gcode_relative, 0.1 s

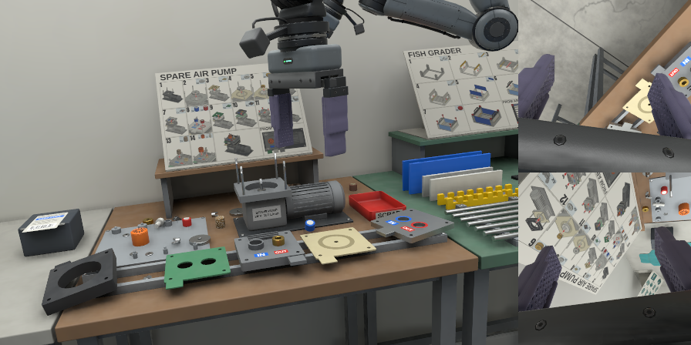R 416 -288 1278, 60 -8 -80, -17 96 -23, 94. L 370 341 1160, 0 0 -100, 71 -71 0, 94. Base. Camera 325 919 1268, 19 -95 -24, -98 -17 -9

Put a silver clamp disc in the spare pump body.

M100 (base) 5.3 14.2 -3.3
